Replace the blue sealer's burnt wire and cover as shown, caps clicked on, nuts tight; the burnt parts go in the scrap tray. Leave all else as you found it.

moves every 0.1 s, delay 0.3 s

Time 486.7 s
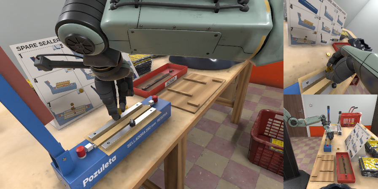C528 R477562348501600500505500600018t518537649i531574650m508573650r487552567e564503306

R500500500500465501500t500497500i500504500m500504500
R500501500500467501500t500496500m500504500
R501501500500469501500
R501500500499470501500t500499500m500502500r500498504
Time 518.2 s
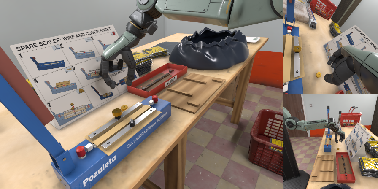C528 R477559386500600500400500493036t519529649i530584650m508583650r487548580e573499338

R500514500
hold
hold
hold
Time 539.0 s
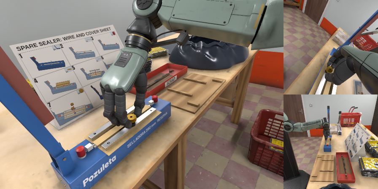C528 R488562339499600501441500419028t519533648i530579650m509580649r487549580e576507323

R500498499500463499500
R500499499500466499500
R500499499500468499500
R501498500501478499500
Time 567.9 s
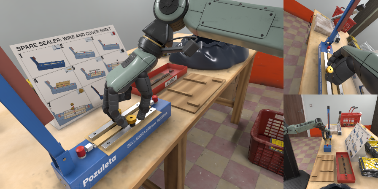C528 R488562339499600501407500464028t520533648i531579650m509580650r487549579e590514314

R500499500500459499500
R500499500500458499500
R500499500500459498500
R500499500500462498500
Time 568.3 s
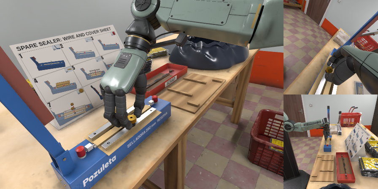C528 R488562339499600501443500418028t520533648i531579650m509580650r487549580e576506324

R500499499500463499500
R500498499500466499500
R501498499500470499500
R501498500501480499500
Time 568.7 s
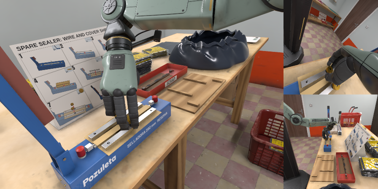C528 R488562339499600500501500400028t520533648i531579650m509580650r487549580e558493330

hold
hold
hold
R500500500500501500500i500499500m500499500
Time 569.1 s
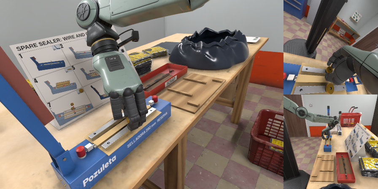C528 R488562339499600500543500410028t520533648i531579650m509580650r487549580e545480331

R500500500500502500500t500503500i500496500m500495500
R500500500500502500500t500504500i500495500
R500500500500502500500i500495500m500495500
R500500500500503500500t500499500i500495500m500495500
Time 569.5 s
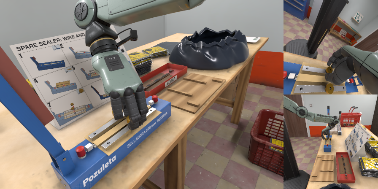C528 R488562339500600500543500410028t520533648i531579650m509580650r487549580e545479331

R501500500500505500500i499500500m500495500
R501500500500514500500t500501500i499499500m499499500
R500500501500525500500t501507499i499497499m499498498r500500499
R500501501500532500500t501513497i499494498m499495497r500500496
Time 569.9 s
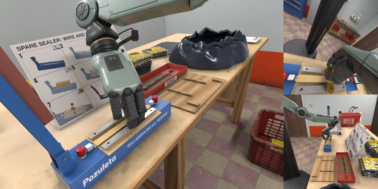C528 R488562339500600500540500408020t520535649i531574650m509574650r487549580e546480331

R501501500499535500500t501515496i499492497m500492496
R501500500499537501500r500500496
R500500500500540501500i499493498m500492497r500500497
R500500500500541500500t503513497r500500497
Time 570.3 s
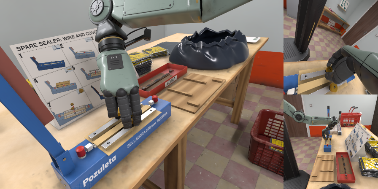C528 R488562339501600501508501400018t519536648i530573650m508573650r487549578e555490331

R501500500500541500500r500500497
R501500500500541501500r500501497
R501500500501540501500
R501500500501539501500r500501497
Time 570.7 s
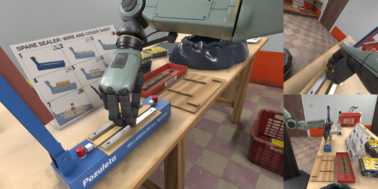C528 R488562339501600500451500413016t518537648i531572649m508573650r487549574e572504325

R501500500501537501500
R501500500500534500500
R500500500500531500500r500501498
R500500499501530500500
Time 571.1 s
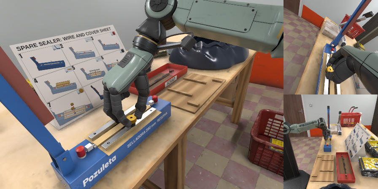C528 R488562339501600500410500457016t518538648i531572650m508573650r487550570e588513316

R501500499501530500500
R501500500501530500500
R501501500501529500500
R500500500501529500500
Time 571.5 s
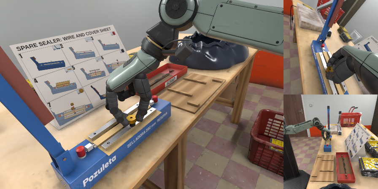C528 R488562339501600499400501506016t518538648i531572650m508573650r487551568e596517308

R500500499501529500500
R500501499501530500500t504513496r500501500
R500500500500531499500
R500500500500532499500
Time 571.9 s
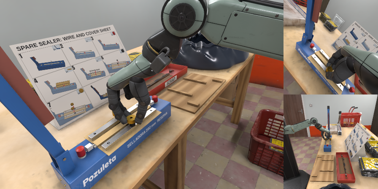C528 R488562339500600499413500549016t519538648i531572650m508573650r487551567e598517304

R500501499501534499500
R500500499501536499500
R500500500500537499500
R500500500500535499500
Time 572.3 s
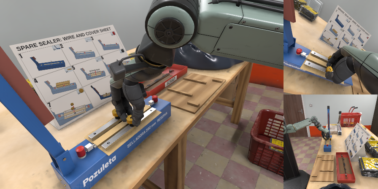C528 R488562339500600499445500583016t520537648i531572650m508572650r487552567e593516302

R500500499500530499500
R500500500500517499500
hold
hold
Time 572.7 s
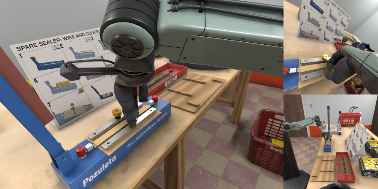C528 R488562339500600500496500600016t520537648i531572650m508572650r487552567e579512301

R500500500500499500500t502512497m500494498
R500500500500496500500t501505499i499497499m500497499
R500500500499484500500t499500500i500501500m500501500
R500500500499471500500t500499500
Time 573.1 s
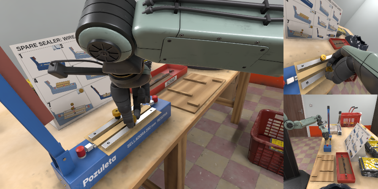C528 R488562339500600500511500599016t520537648i531572650m508572649r487552567e575509301

R501500500500465501500i500501500
R501501500500464501500t500499500m500501500
R500501500500465501500t500499500i500502500m500502500
R500500500500466501500t500497500i500503500m500504500
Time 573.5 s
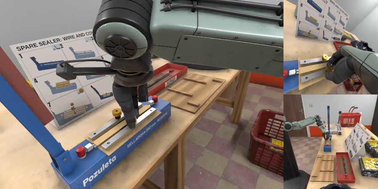C528 R488562339501600500488501599019t520536648i531574650m508574650r487552567e581512302

R500500500500467501500m500503500
R500500500500469501500t500499500
R500500500500471500500i500502500m500502500r500498505
R500499500499471500500r500497508
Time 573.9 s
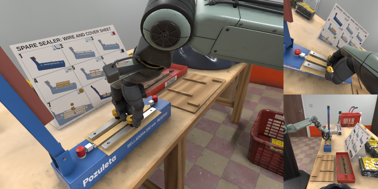C528 R488562339501600500439500579023t520534649i531576650m508576650r487552567e594516303

R500500500499471501500t499500500m500503500
R499501501499471501500m500504501
R499501501499471500500m500504501
R500500501499470500500
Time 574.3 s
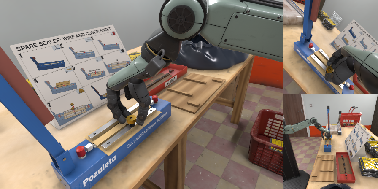C528 R488562339501600500410501543026t520533649i531579650m508576649r487550572e598517305

R500500500499469500500r500500502
R500500500499469500500m500499500r500500503
R500500500500467500500r500500504
R500500500500465499500
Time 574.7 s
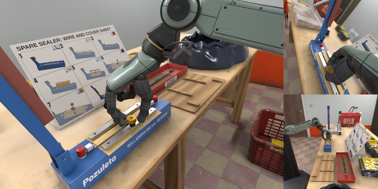C528 R488562339500600500400500500028t519533649i531579650m508580650r487549575e596516309

R499500501499463499500
R499499501499460499500
R500499500499459499500
R500499500499458499500
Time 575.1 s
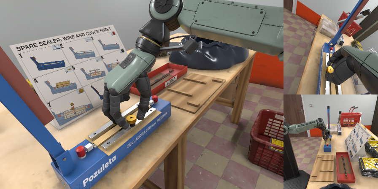C528 R488562339500600501413500451028t519533649i531579650m508579650r487549579e587513316

R500499500499458499500
R500499500500460499500
R500499500500463499500
R501499499500465499500
